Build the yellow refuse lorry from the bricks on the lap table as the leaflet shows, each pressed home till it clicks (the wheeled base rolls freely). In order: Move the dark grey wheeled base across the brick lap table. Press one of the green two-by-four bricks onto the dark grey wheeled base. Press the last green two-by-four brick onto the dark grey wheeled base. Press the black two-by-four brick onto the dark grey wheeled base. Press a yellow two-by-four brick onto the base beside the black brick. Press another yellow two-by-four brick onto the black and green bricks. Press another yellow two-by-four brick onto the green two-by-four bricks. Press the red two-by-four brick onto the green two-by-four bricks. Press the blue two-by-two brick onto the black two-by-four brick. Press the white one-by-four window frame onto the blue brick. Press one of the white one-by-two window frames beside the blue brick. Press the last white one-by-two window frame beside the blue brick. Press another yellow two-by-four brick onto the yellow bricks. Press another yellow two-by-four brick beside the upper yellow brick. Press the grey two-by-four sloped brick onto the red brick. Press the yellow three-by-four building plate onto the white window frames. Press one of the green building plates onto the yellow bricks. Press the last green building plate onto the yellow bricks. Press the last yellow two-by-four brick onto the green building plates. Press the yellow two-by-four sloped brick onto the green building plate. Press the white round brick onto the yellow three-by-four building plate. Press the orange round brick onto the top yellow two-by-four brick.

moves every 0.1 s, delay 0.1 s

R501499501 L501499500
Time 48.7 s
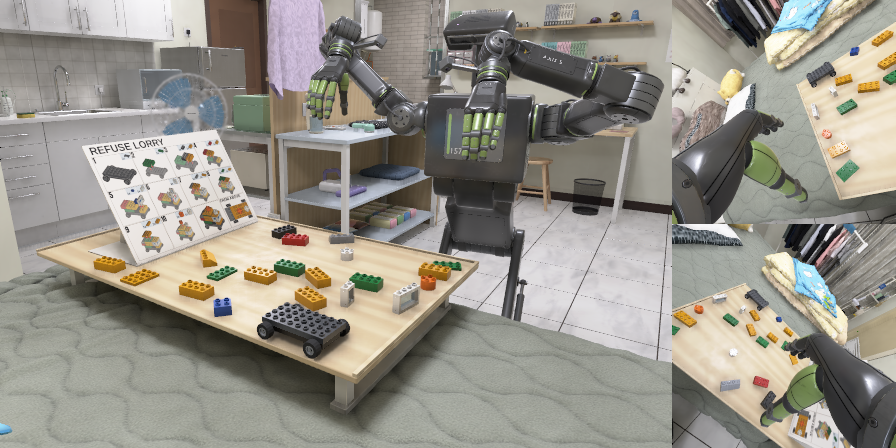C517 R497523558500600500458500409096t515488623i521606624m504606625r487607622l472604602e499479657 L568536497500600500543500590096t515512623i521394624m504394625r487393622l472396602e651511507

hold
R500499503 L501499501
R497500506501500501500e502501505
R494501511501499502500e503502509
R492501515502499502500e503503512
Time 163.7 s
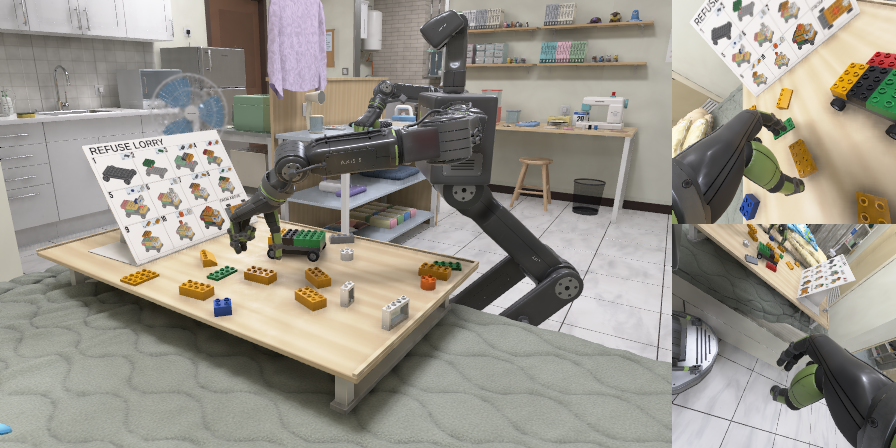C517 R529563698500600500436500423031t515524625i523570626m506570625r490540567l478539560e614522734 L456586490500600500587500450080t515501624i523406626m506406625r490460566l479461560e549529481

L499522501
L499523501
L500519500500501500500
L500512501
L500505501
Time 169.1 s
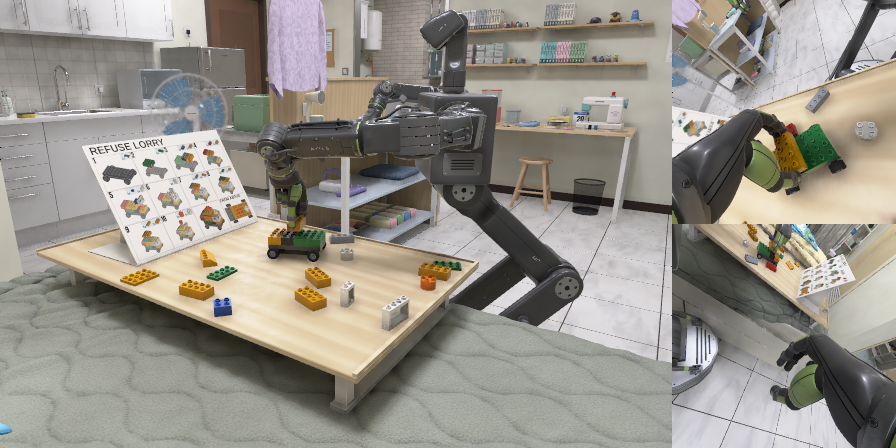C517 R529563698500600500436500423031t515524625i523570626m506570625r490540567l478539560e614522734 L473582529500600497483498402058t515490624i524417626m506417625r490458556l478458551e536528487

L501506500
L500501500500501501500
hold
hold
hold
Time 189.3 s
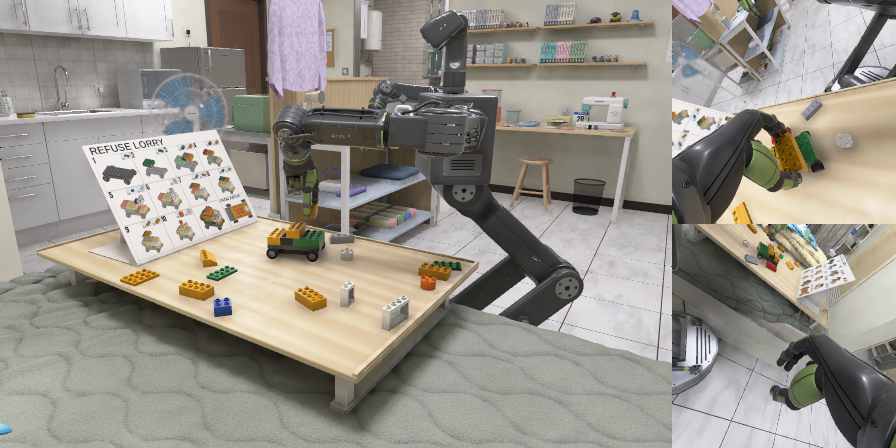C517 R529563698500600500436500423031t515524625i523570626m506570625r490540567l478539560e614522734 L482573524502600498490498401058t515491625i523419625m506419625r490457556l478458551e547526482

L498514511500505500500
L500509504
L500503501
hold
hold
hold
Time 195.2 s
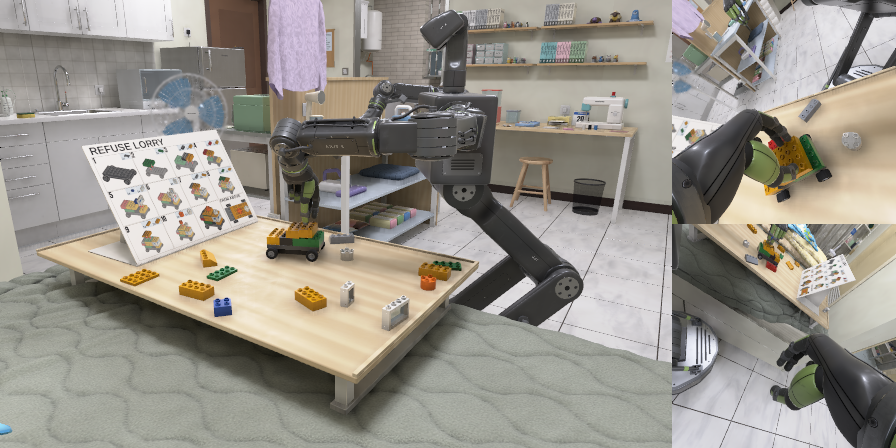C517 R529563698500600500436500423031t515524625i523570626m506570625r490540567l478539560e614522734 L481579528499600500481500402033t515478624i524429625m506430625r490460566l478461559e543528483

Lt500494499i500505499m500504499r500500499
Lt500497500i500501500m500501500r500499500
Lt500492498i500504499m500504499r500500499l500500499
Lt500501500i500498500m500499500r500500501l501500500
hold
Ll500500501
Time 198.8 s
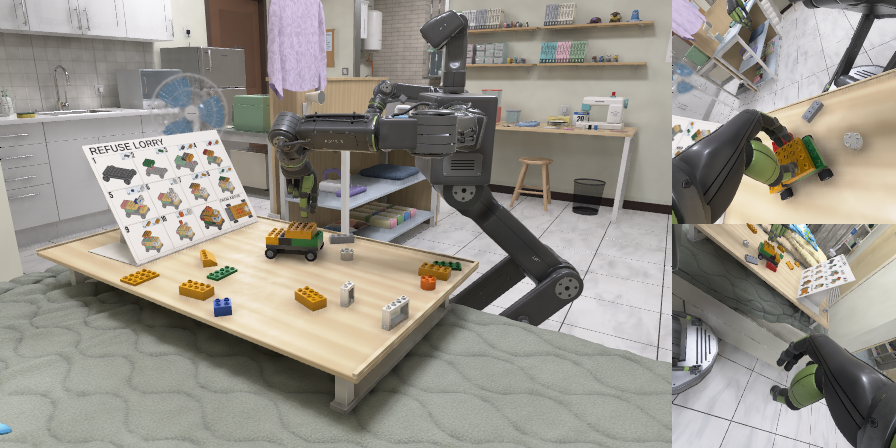C517 R529563698500600500436500423031t515524625i523570626m506570625r490540567l478539560e614522734 L480574527499600501482500402032t515477625i524429626m506430625r490460566l478461560e543526483

L500487500
L499496500
hold
hold
hold
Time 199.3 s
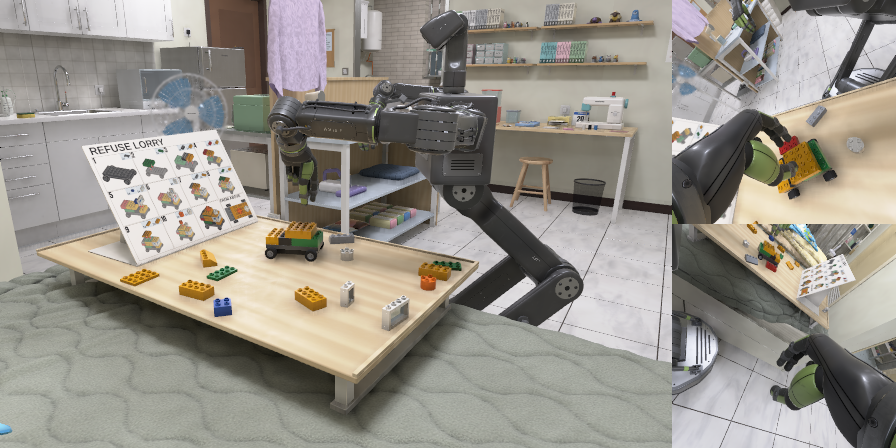C517 R529563698500600500436500423031t515524625i523570626m506570625r490540567l478539560e614522734 L480568528499600501481500402031t515476625i524429626m506430625r490460566l478461560e543525483

Lt499504501i499495501m500503498
Lt499515502i497484502m499516487
Lt500527500i495475500m499523470
Lt501529498i494474497m500519461
Lt500521497i494481496m501510468
hold
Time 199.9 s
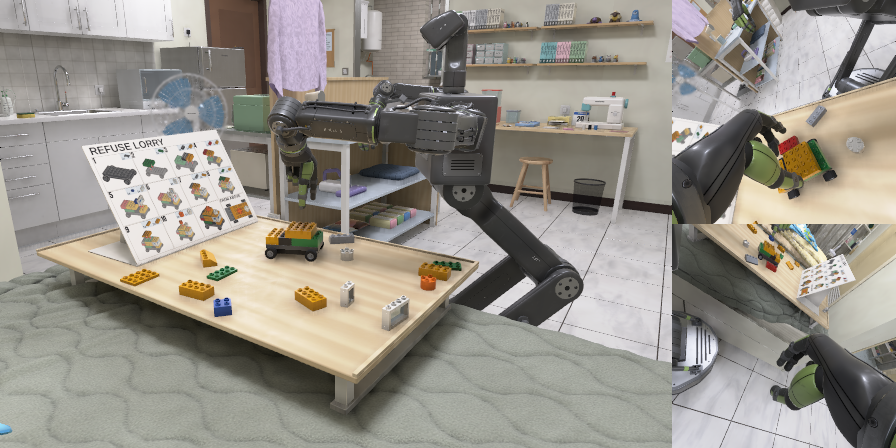C517 R529563698500600500436500423031t515524625i523570626m506570625r490540567l478539560e614522734 L480568528499600501481500402058t515502626i519404626m505454594r490460566l478461560e543525483

Lt500504499m501502493
Lm500499496
L500498500m500499497
L499490502500497500500
L498483504500492500500t500495502i500506502
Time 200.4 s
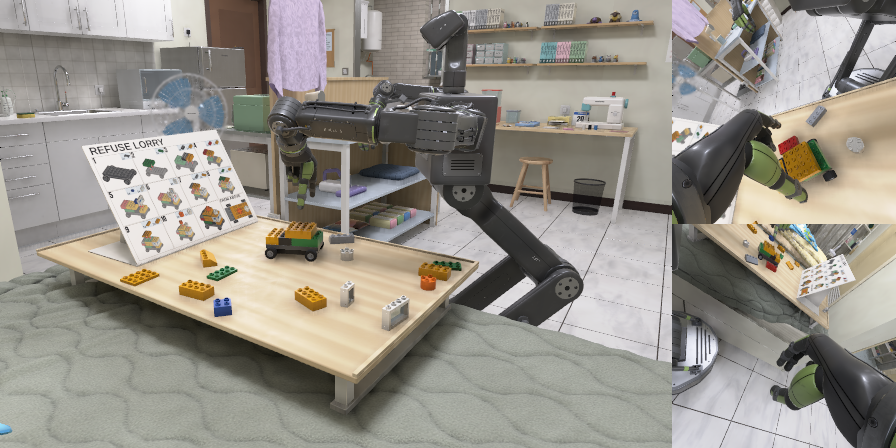C517 R529563698500600500436500423031t515524625i523570626m506570625r490540567l478539560e614522734 L480568528499600501481500402072t515512623i515394624m506457575r490460566l478461560e543525483

L497486506500487500500i500507502
L497492508500484500500t500485503i500514503m500500498r500500498l501500498
L496498509500482500500t500495500i500504500m500499500r499500500l501500500
L496502509500481500500i500502499m500500501r500500501
L496504509500482500500t500502499i500499499m500500501r500500501l500500501
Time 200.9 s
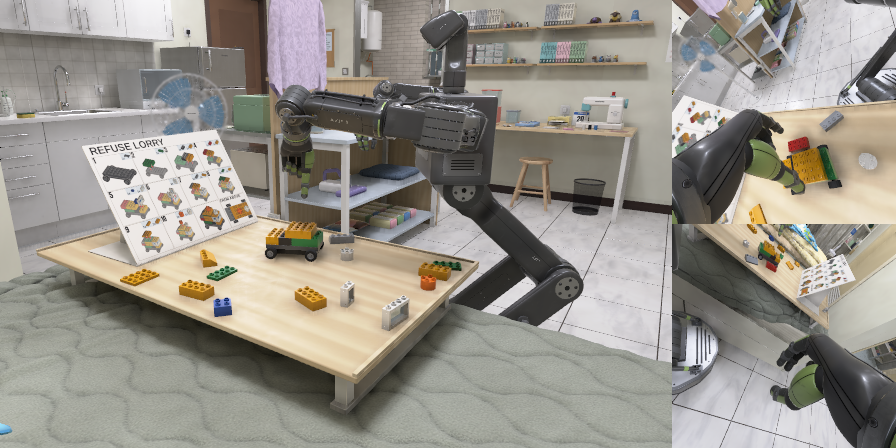C517 R529563698500600500436500423031t515524625i523570626m506570625r490540567l478539560e614522734 L479562531499600500506500400055t515502625i515406626m506456573r490460565l479461559e546524482

L496504509500482501500
L496504509500481501500t500499499e509498497
L497503509500482500500t500493501i500509501m500500499r500500499l500500499
L497503509500482500500t501480502i501521501m500500497r500500497l500500497
L496504509500482500500t500500499i500498500m500501500r500499500l501500500
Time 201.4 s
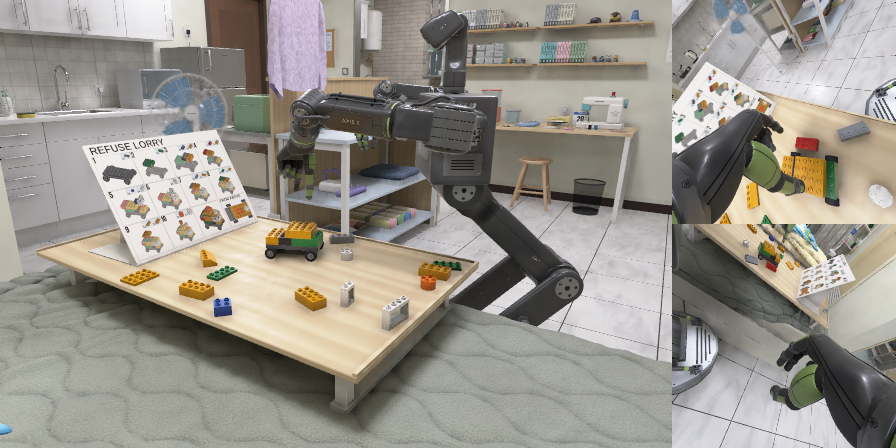C517 R529563698500600500436500423031t515524625i523570626m506570625r490540567l478539560e614522734 L477565536499600500541500409054t515501625i515408626m506456574r490460566l479461560e551524480

L496503509500482500500t500506499m500500501r500500501l500500501
L496503509500482500500
L496503509500482500500
L496503510501481500500
L496504510501481501500
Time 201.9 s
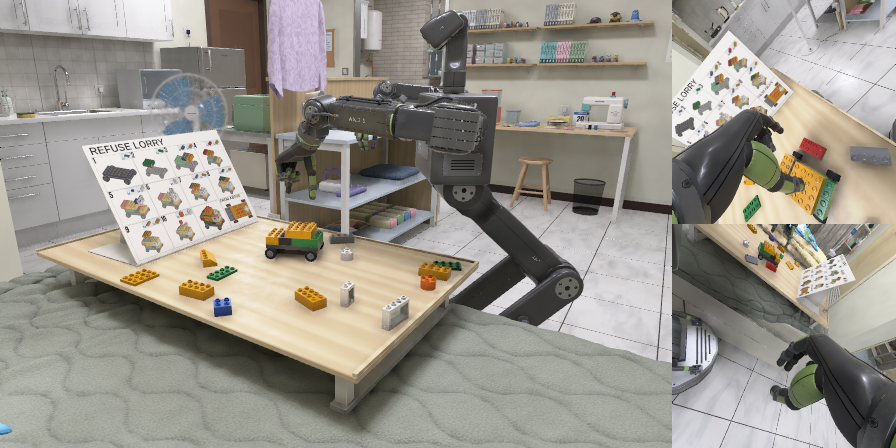C517 R529563698500600500436500423031t515524625i523570626m506570625r490540567l478539560e614522734 L475567541500600499569499428054t515500625i515406626m506456574r490460566l478461560e552524480

L496504509500482500500
L496503509500482500500e493494503
L496505509500482500500e491494504
L497509509500482500500e490496504
L497514508500484500500e488499505
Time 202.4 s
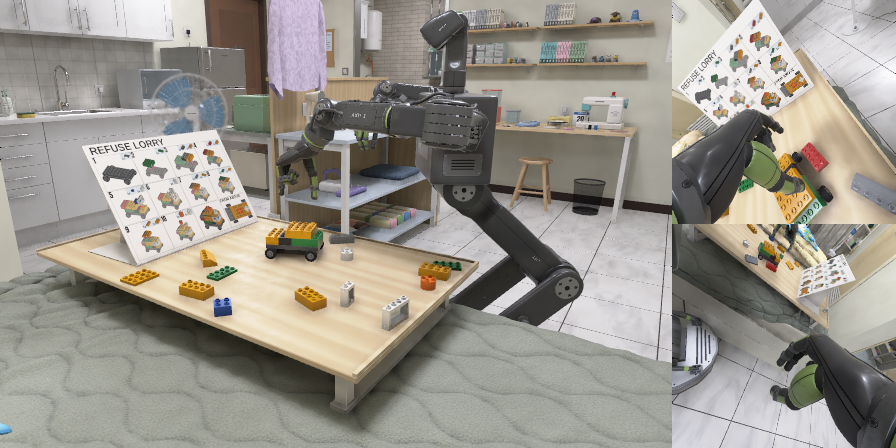C517 R529563698500600500436500423031t515524625i523570626m506570625r490540567l478539560e614522734 L473569546500600500590500456055t515501625i515406626m506456574r490460566l478461560e549522481

L497517505500488500500e490501504
L499518503500493500500e493502503
L500511501500497500500
hold
hold
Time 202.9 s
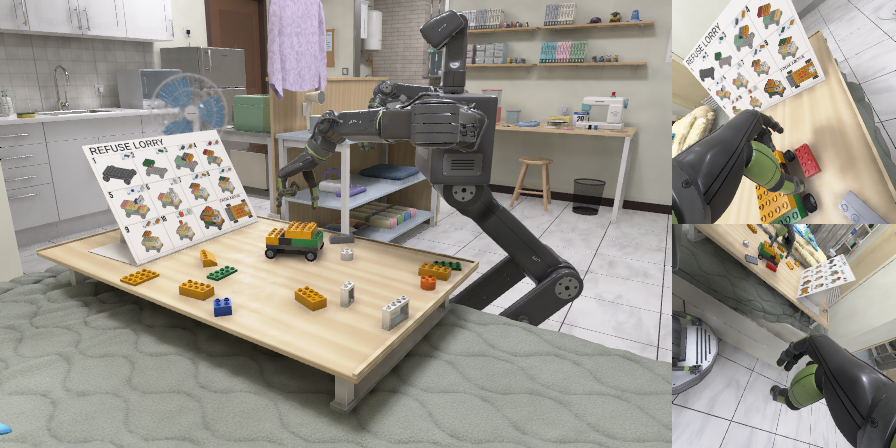C517 R529563698500600500436500423031t515524625i523570626m506570625r490540567l478539560e614522734 L472577549500600500597500474055t515501625i515406626m506456574r490460566l478461560e544522483

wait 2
Rt500499500i500501500m500499500
Rt500492502i499510502m499491494
Rt500479501i497523501m499478478
Rt500472500i494528499m500478463
Rt500473497i493521497m499488462
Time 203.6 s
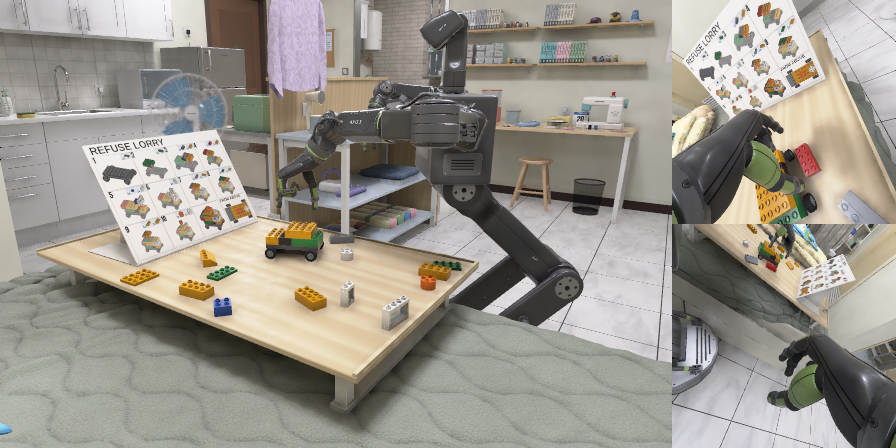C517 R529563698500600500436500423045t515510626i522587628m506552609r490540567l478539560e614522734 L473577549500600500597500474055t515501625i515406626m506456574r490460566l478461560e544522483

Ri494514497m500495477
Ri497506498m501499489
Rm501499494
hold
hold
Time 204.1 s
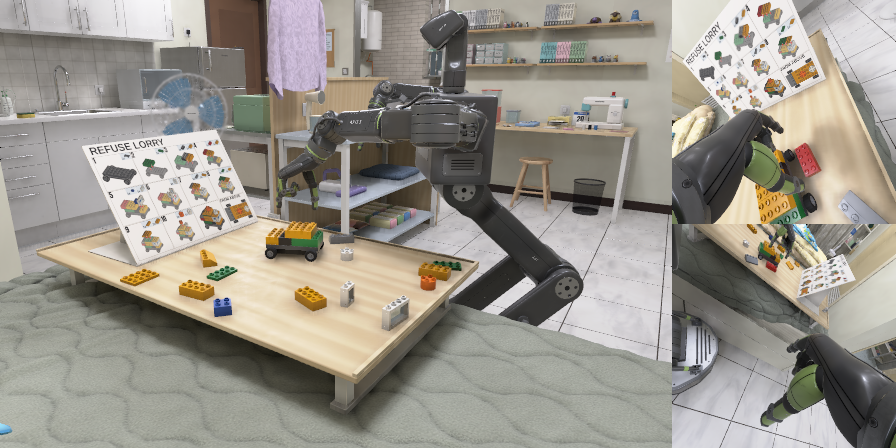C517 R529563698500600500436500423072t515488623i515606624m506544575r490540567l478539560e614522734 L473577549500600500597500474055t515501625i515406626m506456574r490460566l478461560e544522483

L497505502500499500500
L496512503
L497519502
L499525500
L500531500
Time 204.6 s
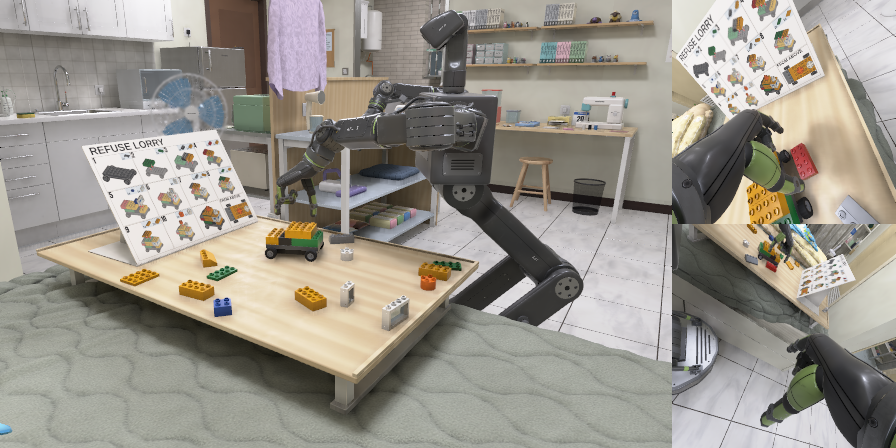C517 R529563698500600500436500423072t515488623i515606624m506544574r490540567l478539560e614522734 L471584550500600500597500475055t515501625i515406626m506456574r490460566l478461560e542524484

L500534500
L500529500
L500521499
L500510499
hold
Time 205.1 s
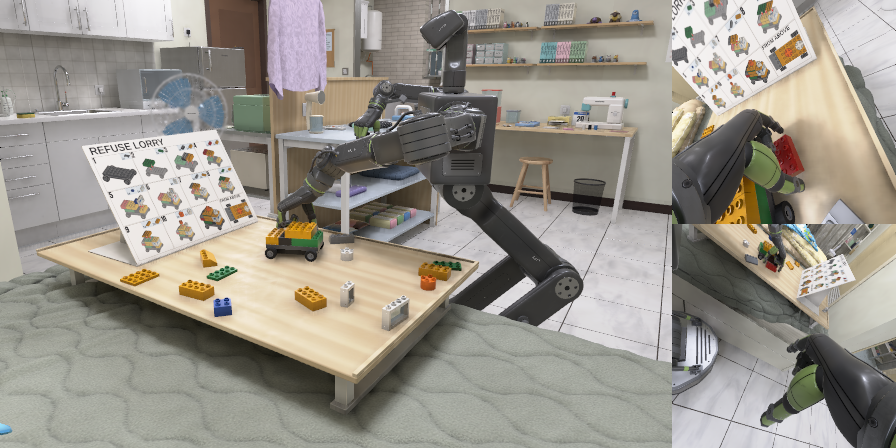C517 R529563698500600500436500423072t515488623i515606624m506544574r490540567l478539560e614522734 L471599550500600500597500475055t515501625i515406626m506456574r490460566l478461560e540529485

hold
Lt500496500i500503500
hold
Li500503500
Lt500497500i500503500
Lt500497500i500503500
Lt500497500i500503500
Lt500497500i500503500
Lt500497500i500503500
Lt500497500i500503500
Lt500497500i500503500
Li500503500
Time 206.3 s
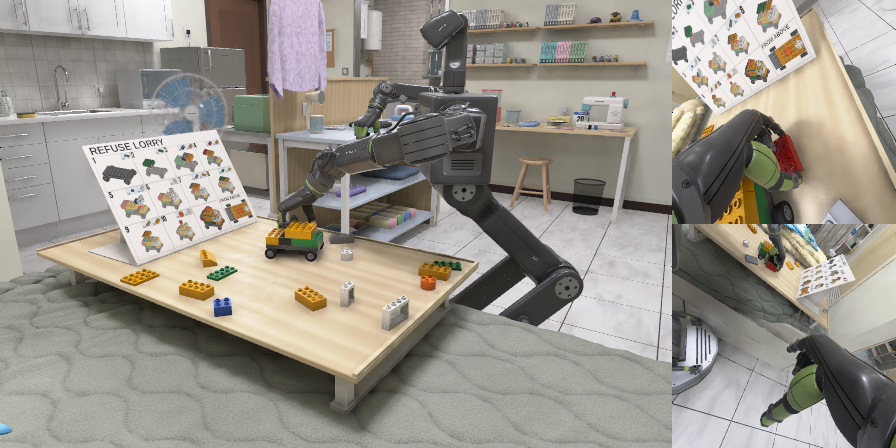C517 R529563698500600500436500423072t515488623i515606624m506544574r490540567l478539560e614522734 L471598550500600500597500475041t515492625i515415626m506456574r490460566l478461560e540530485

hold
Lt500486499i501514499m500500498r500500498l501500498
Lt501475497i502524497m500500497r500500497
Lt501471495i502527495m500500497r500500497l501499497
Lt502470494i503530494m500500497r500500497
Lm500500497r500500497l501500498
Lm500500497r500500497l500500498
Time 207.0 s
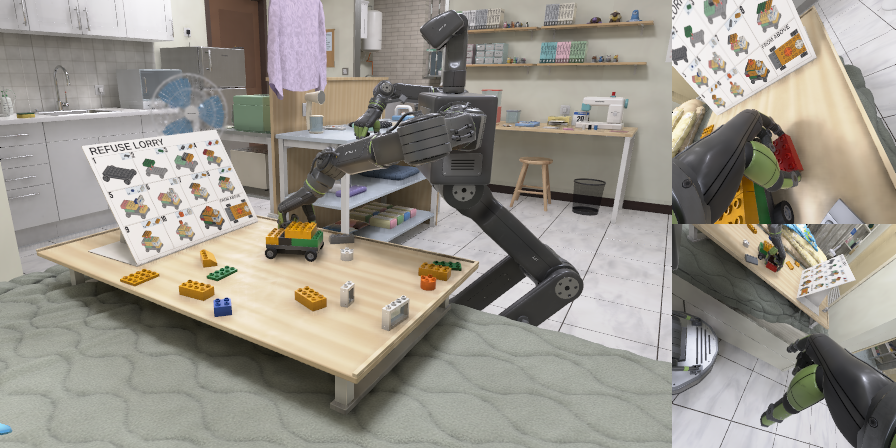C517 R529563698500600500436500423072t515488623i515606624m506544574r490540567l478539560e614522734 L471598550500600500597500475038t515489624i515417626m506456571r490460563l479460556e540530485

Li502530494m500500497r500500497l500500498
L500499500
L500492500m500500497r500499497l500499498
L499483500e502490499
L499474500m500500497l500499498
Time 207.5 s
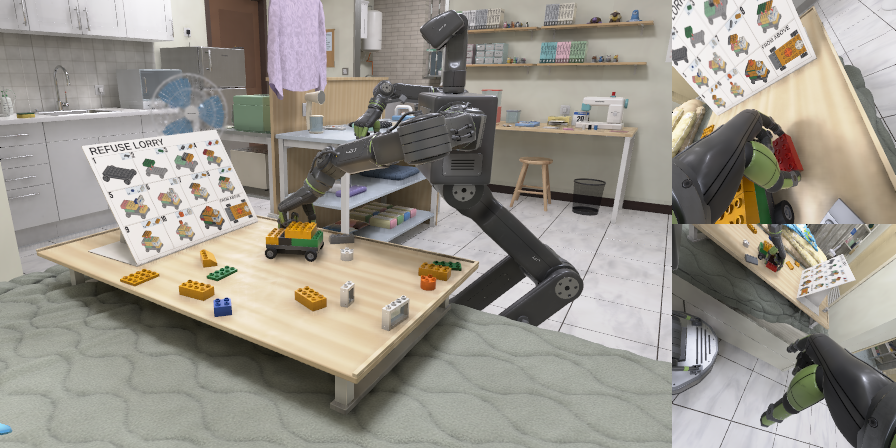C517 R529563698500600500436500423072t515488623i515606624m506544574r490540567l478539560e614522734 L471597550500600500597500475038t515489624i515417626m506456566r490460559l479460553e540529485

L499468500
L500467500t503470495m500499498r499499499l500499499
L499469501
L498474506500499500500
L496478514500497500500r500498499
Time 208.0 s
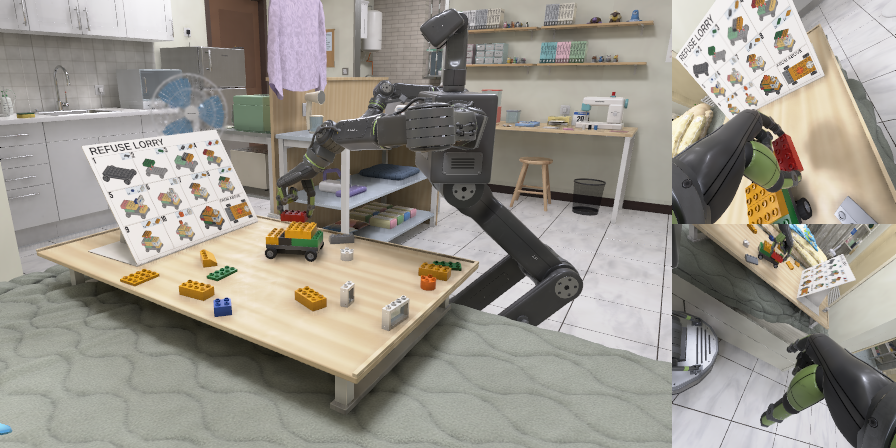C517 R529563698500600500436500423072t515488623i515606624m506544574r490540567l478539560e614521734 L471581550500600500597500475038t516489624i515417626m506455563r490459556l478458551e542523484

L493481527500494499500e475483517
L491483539500493499500
L490488545499492500500
L490492547499491500500
L489495547500491500500
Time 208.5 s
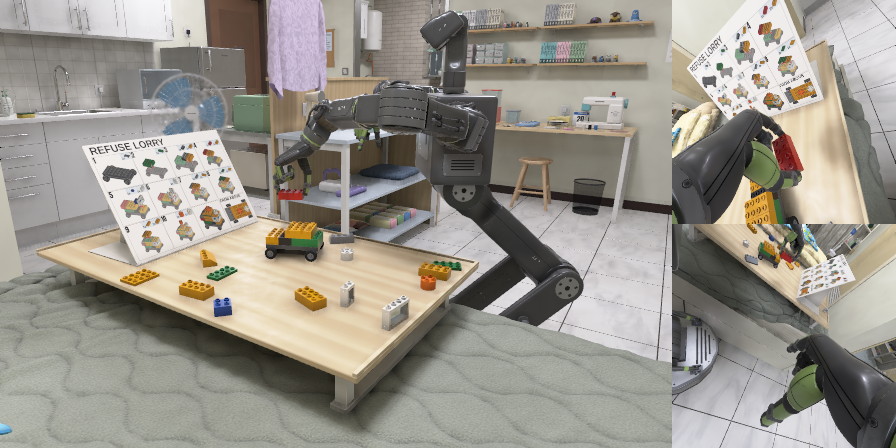C517 R529563698500600500436500423072t515488623i515606624m506544574r490540567l478539560e614522734 L468572567501600500599499486038t516489624i515417626m506455562r490457556l478458551e528516495

L489495547500491501500e465486545
L490495547500491501500
L491495547500491500500
L491496546500492500500
L491497545500492500500e481495550
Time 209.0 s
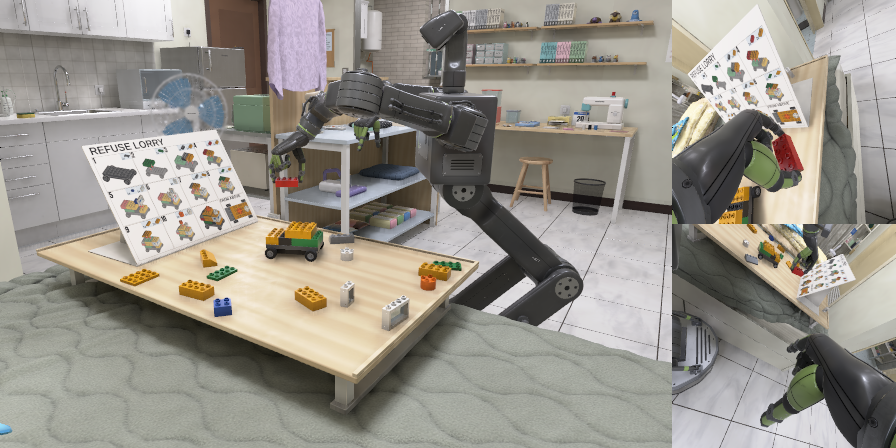C517 R529563698500600500436500423072t515488623i515606624m506544574r490540567l478539560e614522734 L463569593501600499600499504038t516489624i515417626m506455562r490457556l478458551e509510521

L491502542500492500500e485497549
L492507537500493501500
L495512525500495501500
L497512513
L499507504501499500500
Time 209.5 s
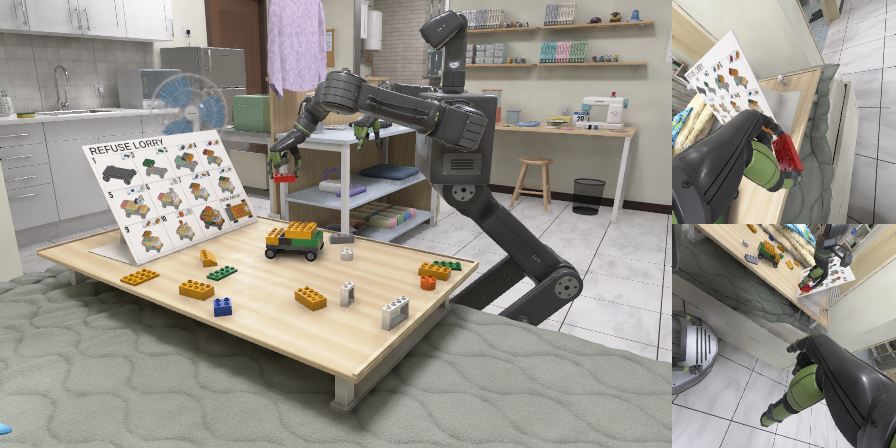C517 R529563698500600500436500423072t515488623i515606624m506544574r490540567l478539560e614522734 L459572615501600499599499517038t516489624i515417626m506455562r490457556l478458551e501510545

hold
hold
hold
L500500499
hold
hold
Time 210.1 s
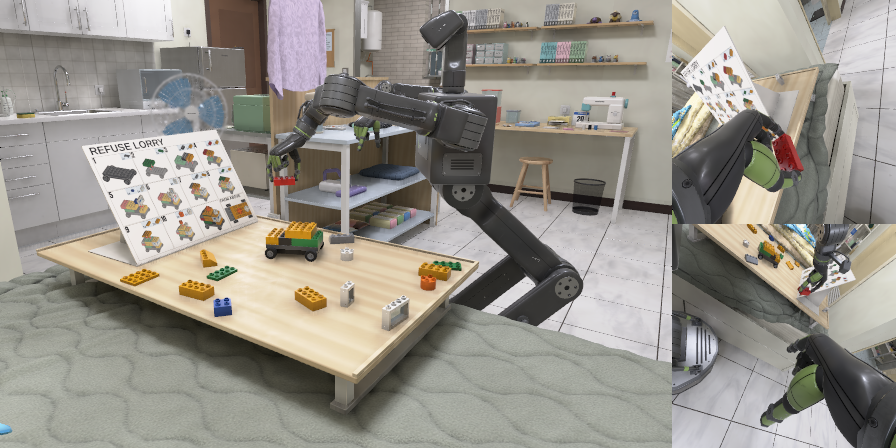C517 R529563698500600500436500423072t515488623i515606624m506544574r490540567l478539560e614522734 L459574616501600500598499518038t516489624i515417626m506455562r490457556l478458551e501512546

L501499498
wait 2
L500500499
hold
B500499502
B501497507
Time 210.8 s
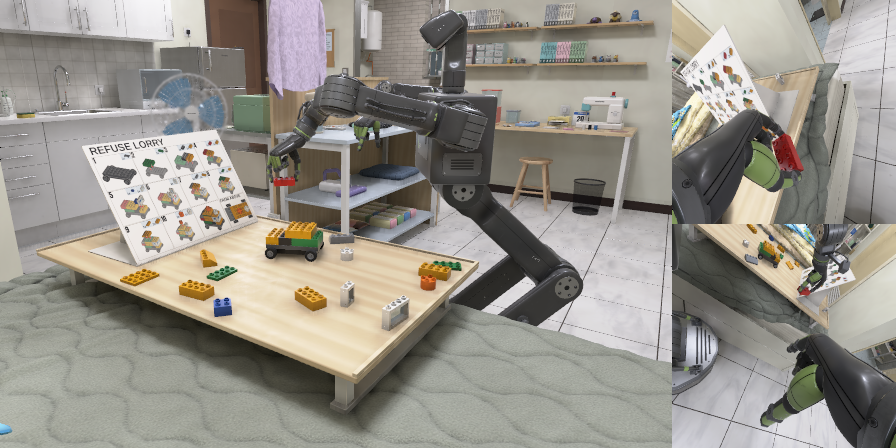C517 R529563698500600500436500423072t515488623i515606624m506544574r490540567l478539560e614522734 L459574616501600500598499518038t516489624i515417626m506455562r490457556l478458551e501512546

B502495516
B503492525
B504489532
B506486539
B507484547
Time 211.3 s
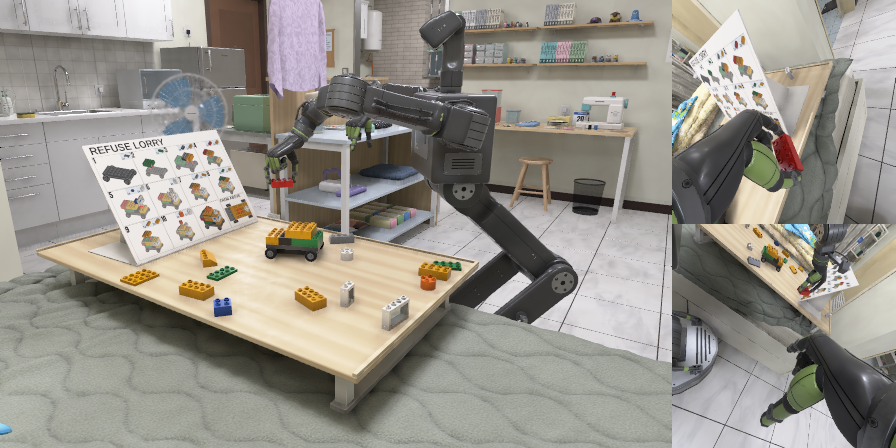C517 R520563697500600500443500418072t515488623i515606624m506544574r490540567l478539560e604522739 L457574609501600500597499526038t516489624i515417626m506455562r490457556l478458551e504512544

B508482554
B508480560
B509478566
L500499499 B510477570
B511476574
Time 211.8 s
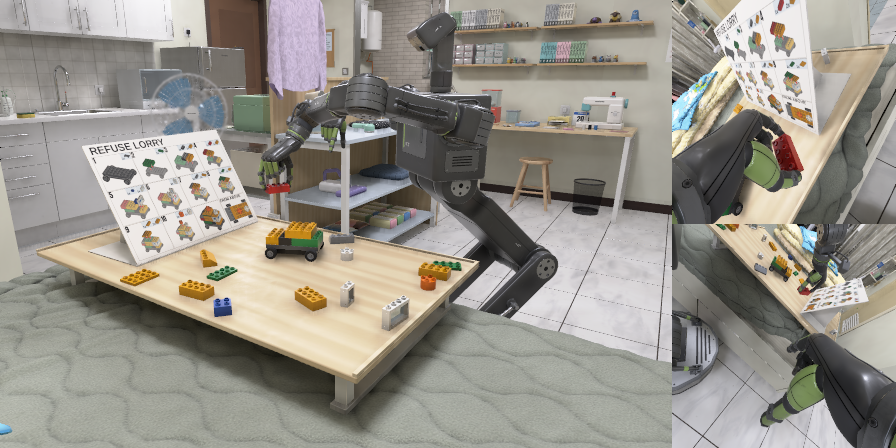C517 R497563690500600500463500407072t515488623i515606624m506544574r490540567l478539560e571522750 L455574590501600500588499547038t516489624i515417626m506455562r490457556l478458551e515512537

B512475576
B512474579
B512473581
B512473582
B512473580
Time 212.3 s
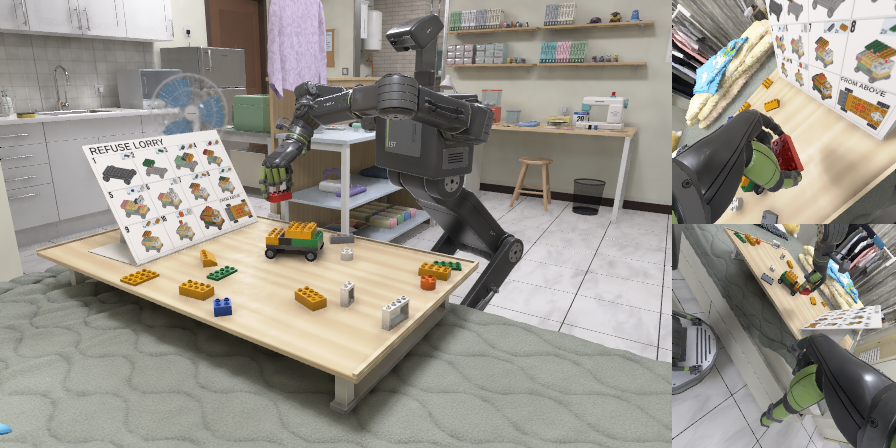C517 R469563673500600500492500400072t515488623i515606624m506544574r490540567l478539560e523522753 L460574565501600501570499571038t516489624i515417626m506455562r490457556l478458551e533512533

B512473580
B511474578
B511476575
B511477571
B510478566
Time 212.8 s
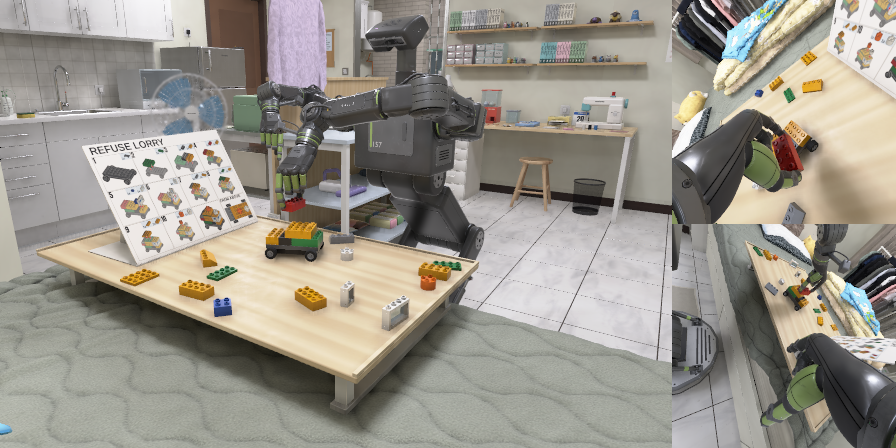C517 R448563649500600500522500402072t515488623i515606624m506544574r490540567l478539560e476522741 L471574543501600501546499589038t516489624i515417626m506455562r490457556l478458551e551512534

B509479561
B508481555
B506484549
B505486542
B505489534
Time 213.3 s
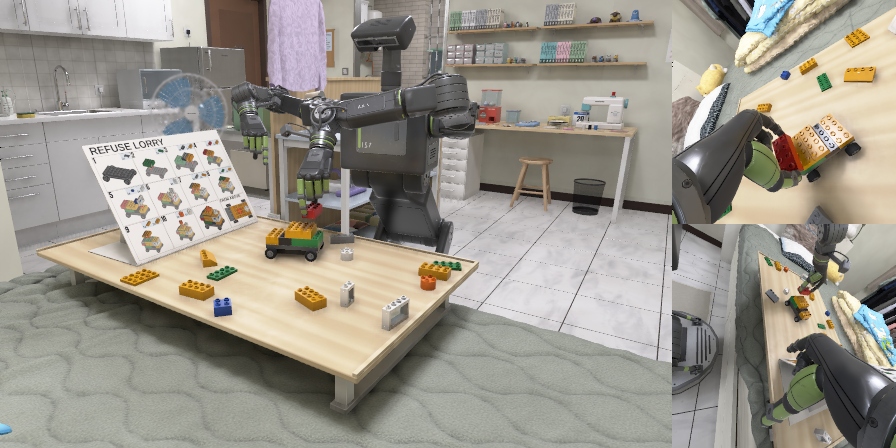C517 R438563628501600500542500409072t515488623i515606624m506544574r490540567l478539560e444522723 L483574530501600501526499597038t516489624i515417626m506455562r490457556l478458551e563512538

B504491526
B502494518
B501497510
hold
hold
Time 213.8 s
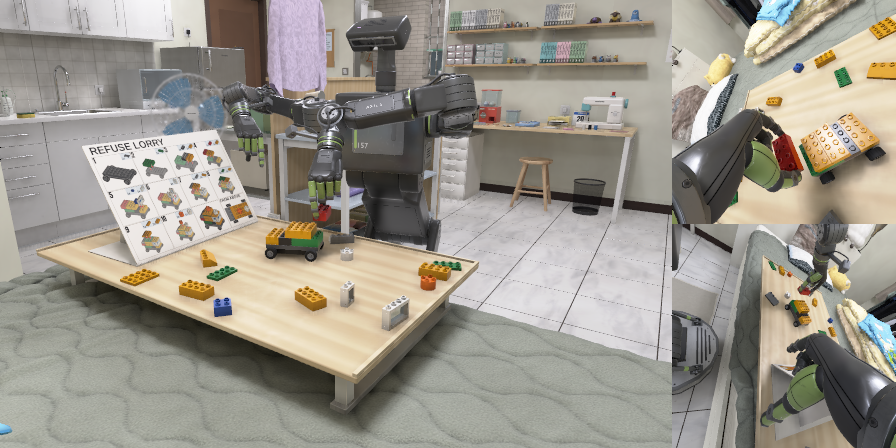C517 R436563621500600500549500413072t515488623i515606624m506544574r490540567l478539560e433522714 L488574526501600501518499598038t516489624i515417626m506455562r490457556l478458551e568512540

hold
hold
hold
R499486498 L499503502
R496471495t500505502i500494502 L498507503
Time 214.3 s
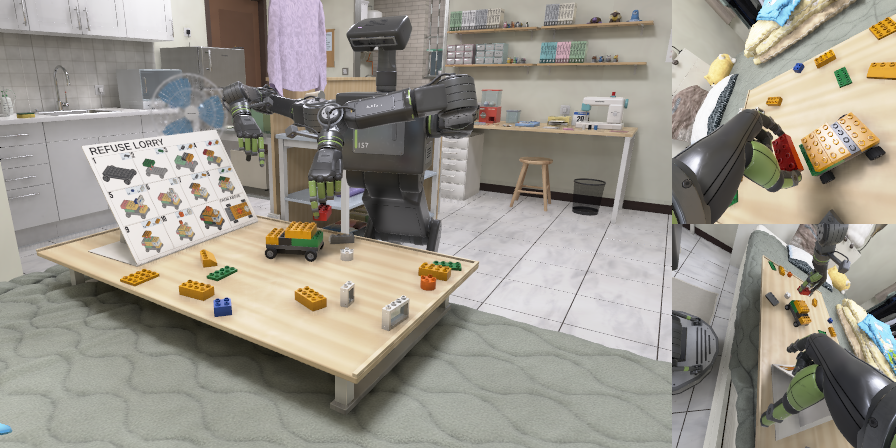C517 R436562621500600500549500413072t515488623i515606624m506544574r490540567l478539560e433522714 L488574526501600501518499598038t516489624i515417626m506455562r490457556l478458551e568512540

R492461491501500500500t500511501i500488502 L498508503
R488456488502499499500t500512501i500485501 L498507502
R486453485502499499500t500511500i500488500
R485453484502499499500i500490499
R484453484502499500500i500488500 L501499500
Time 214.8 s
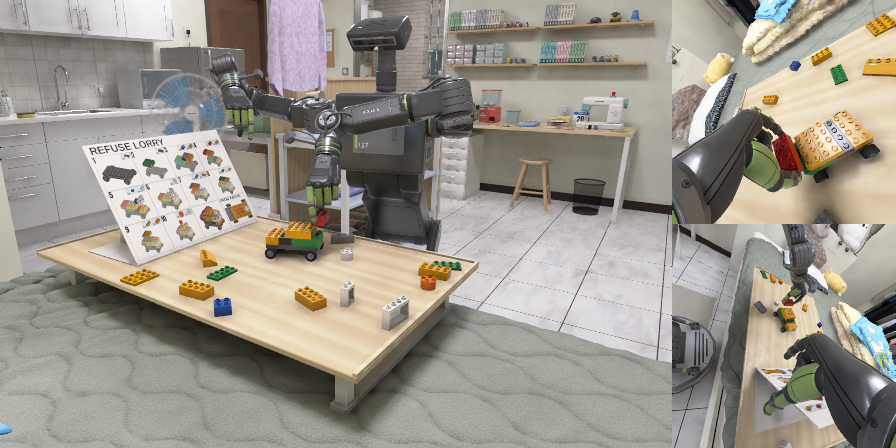C517 R429540615501600502550501413048t515503627i515588625m506544574r490540567l478539560e422522702 L486578527501600501518499598038t516489624i515417626m506455562r490457556l478458551e566514540

R484456482503499500500t500503498i500488500
R479467476504499499500t500510499i500488500
R474481469505499499500t500512500i500488500e481513426 Le499501500
R472492463505498499500t500512500i500488500e491500440 Le499501500
R472498459506497500500t500511500i500493500e498489450 Lt501470494
